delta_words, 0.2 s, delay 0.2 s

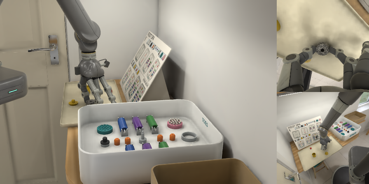R -197 507 1319, 1 100 -1, 67 -2 -75, 38, tips 0 -32 176, 30 119 161, 0 29 178, -30 120 161. Base. Camera 539, 0 34 94, 100 0 0

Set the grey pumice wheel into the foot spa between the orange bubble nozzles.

R right 21 up 55 near 39 close 15t500510497i500487509m500485496r500488508 B500500500
